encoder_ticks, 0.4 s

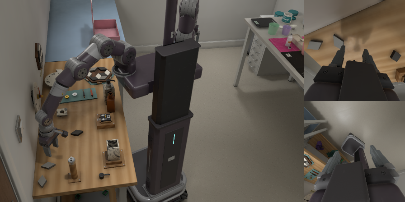R joints 44 11 11 136 0 22 -1, 244 -364 277, 0 0 -100, -68 -73 0, 94. L joints 105 55 46 38 0 41 -64, -61 651 66, 1 -2 -100, 66 -75 2, 56. Torso joints 826. Base. Camera -1233 800 1336, 65 -40 -64, -49 -87 5
2544,2174,2176,3594,2046,2297,2041,94,3240,2675,2576,2482,2053,2518,1325,56,826,0,0,2048

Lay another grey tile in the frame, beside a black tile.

2544,2173,2171,3595,2045,2301,2042,94,3279,2880,2356,2397,2046,2611,1322,56,824,0,0,2048
